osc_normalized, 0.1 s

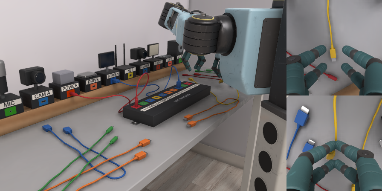R 444 -51 59, 1 0 -100, -14 99 0, 0, tips 19 -2 130, 19 7 132, -19 5 128, -19 -4 127. L 583 40 74, 0 0 -100, 1 100 0, 26, tips 18 21 131, 19 -21 131, -19 -21 131, -19 21 131. Base. Camera -653 553 369, 93 -20 -32, -21 -98 0

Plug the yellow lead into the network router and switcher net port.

[-0.003, -0.001, -0.006, 0.000, 0.000, 0.000, 0.99, 0.000, 0.000, 0.000, 0.000, 0.000, 0.000, 0.000, 0.000, 0.000, 0.000, 0.000, 0.000, 0.002, -0.003, -0.006, 0.000, 0.000, 0.000, 0.51, 0.000, 0.000, 0.000, 0.000, 0.000, 0.000, 0.000, 0.000, 0.000, 0.000, 0.000, 0.000, 0.000, 0.000, 0.000]
